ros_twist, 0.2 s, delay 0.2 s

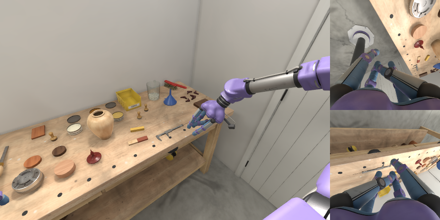R 556 -429 144, 22 48 -85, 44 72 53, 0, tips 0 27 161, 32 5 190, -1 36 190, -32 3 190. L 450 341 224, 8 -31 -95, 92 39 -5, 0, tips 0 -26 163, 32 -5 189, -1 -35 190, -32 -4 190. Camera 101 -36 667, 74 -34 -58, -41 -91 0

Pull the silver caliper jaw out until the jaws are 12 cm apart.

right_twist: {linear: {x: 0.005, y: 0.001, z: -0.001}, angular: {x: 0.00, y: 0.00, z: 0.00}}
right_gripper: {position: 0.000}
right_thumb: {thumb_x: 0.000, thumb_y: -0.007, thumb_z: 0.000}
right_index: {index_x: 0.000, index_y: 0.000, index_z: 0.000}
right_middle: {middle_x: 0.000, middle_y: 0.000, middle_z: 0.000}
right_ring: {ring_x: 0.000, ring_y: 0.000, ring_z: 0.000}
left_twist: {linear: {x: 0.024, y: -0.067, z: -0.027}, angular: {x: -0.34, y: 0.31, z: 0.50}}
left_gripper: {position: 0.000}
left_thumb: {thumb_x: 0.000, thumb_y: 0.000, thumb_z: 0.000}
left_index: {index_x: 0.000, index_y: 0.000, index_z: 0.000}
left_middle: {middle_x: 0.000, middle_y: 0.000, middle_z: 0.000}
left_ring: {ring_x: 0.000, ring_y: 0.000, ring_z: 0.000}
